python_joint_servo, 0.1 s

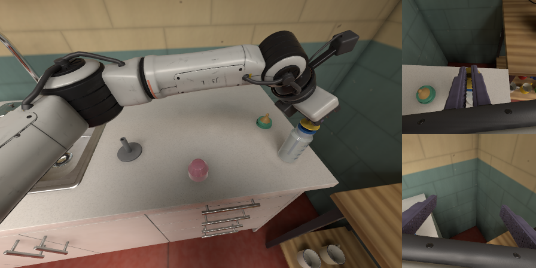R joints 100 121 -30 123 -80 88 34, 268 -528 431, 87 -29 -40, -38 -91 -17, 128. L joints 93 -8 -83 79 -105 51 22, 458 -297 172, 26 -70 -66, -94 -35 0, 10. Torso joints 374. Base. Camera 150 1 433, 69 1 -73, 1 -100 0
right.servo_j([1.739, 2.118, -0.522, 2.148, -1.399, 1.529, 0.590])
right.gripper.move(0.128)
left.servo_j([1.627, -0.134, -1.452, 1.373, -1.824, 0.890, 0.380])
left.gripper.move(0.010)
torso.move(0.374)
base.move(0.000, 0.000, 0.000)

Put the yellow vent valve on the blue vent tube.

left.servo_j([1.623, -0.135, -1.456, 1.374, -1.830, 0.887, 0.384])
left.gripper.move(0.000)
